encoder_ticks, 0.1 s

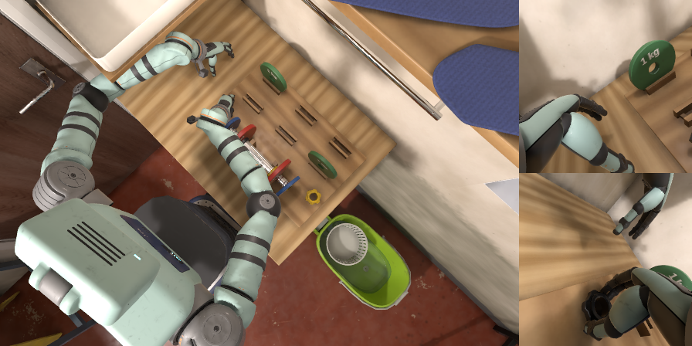R joints 79 -1 -75 61 55 -74 86, 507 188 25, 0 0 -100, 92 38 0, 44, tips 13 10 105, 18 67 106, 3 67 105. L joints 44 51 -26 89 73 -76 55, 606 283 91, 0 -20 -98, -100 -1 0, 74, tips 13 4 105, 17 -82 106, 3 -83 105. Torso joints 238. Base. Camera 313 -148 1067, 10 10 -99, 65 -76 -1
2950,2032,1194,2741,2679,1201,3031,44,13,10,105,18,67,106,3,67,105,2550,2634,1753,3058,2875,1188,2673,74,13,4,105,17,-82,106,3,-83,105,238,0,0,2048

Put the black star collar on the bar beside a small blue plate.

2958,2034,1176,2738,2689,1214,3037,43,13,12,104,18,65,105,3,65,105,2549,2632,1752,3056,2873,1190,2671,75,13,4,105,17,-82,106,3,-83,105,239,0,0,2048
